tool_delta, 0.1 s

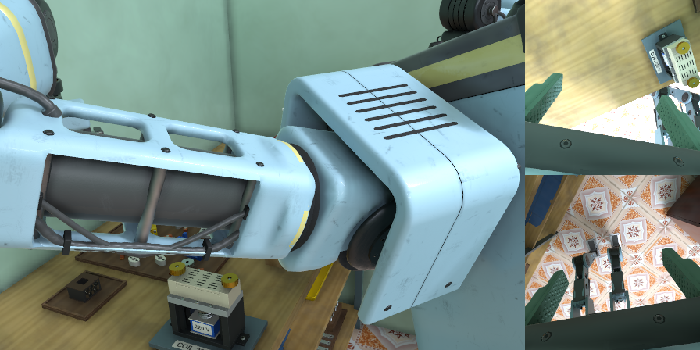R 333 271 798, -1 100 1, 90 0 43, 110. L -276 252 533, -1 100 1, 90 0 43, 110. Base. Camera 572, -2 39 92, 100 4 0

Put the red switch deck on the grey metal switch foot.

R500500500500499500500 L500500500500499500500
